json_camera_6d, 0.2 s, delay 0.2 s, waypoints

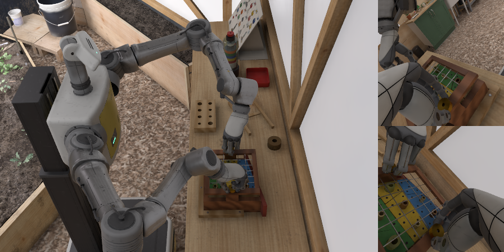R 149 213 1410, 7 73 68, 94 -28 20, 17, tips 16 33 134, 27 68 135, 7 65 134, -11 44 66. L 159 82 1547, 7 72 69, 40 -65 65, 17, tips 16 -34 134, 26 -69 135, 5 -66 134, -11 -44 65. Base. Camera 1268, -7 -72 -69
{"right": {"position": [0.149, 0.213, 1.410], "rotation": [-0.342, -0.627, 0.700, 0.937, -0.284, 0.203], "gripper": 0.017, "thumb": [0.016, 0.033, 0.134], "index": [0.027, 0.068, 0.135], "middle": [0.007, 0.065, 0.134], "ring": [-0.011, 0.044, 0.066]}, "left": {"position": [0.159, 0.082, 1.547], "rotation": [-0.914, -0.226, 0.337, 0.399, -0.651, 0.645], "gripper": 0.017, "thumb": [0.016, -0.034, 0.134], "index": [0.026, -0.069, 0.135], "middle": [0.005, -0.066, 0.134], "ring": [-0.011, -0.044, 0.065]}, "base": [0.000, 0.000, 0.000]}

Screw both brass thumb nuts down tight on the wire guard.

{"right": {"position": [0.149, 0.212, 1.412], "rotation": [-0.100, -0.680, 0.726, 0.993, -0.118, 0.026], "gripper": 0.002, "thumb": [0.017, 0.054, 0.127], "index": [0.024, 0.058, 0.131], "middle": [0.006, 0.058, 0.131], "ring": [-0.011, 0.045, 0.061]}, "left": {"position": [0.157, 0.082, 1.547], "rotation": [-0.792, -0.375, 0.481, 0.605, -0.578, 0.547], "gripper": 0.002, "thumb": [0.016, -0.053, 0.127], "index": [0.024, -0.055, 0.131], "middle": [0.007, -0.059, 0.131], "ring": [-0.011, -0.045, 0.061]}, "base": [0.000, 0.000, 0.001]}
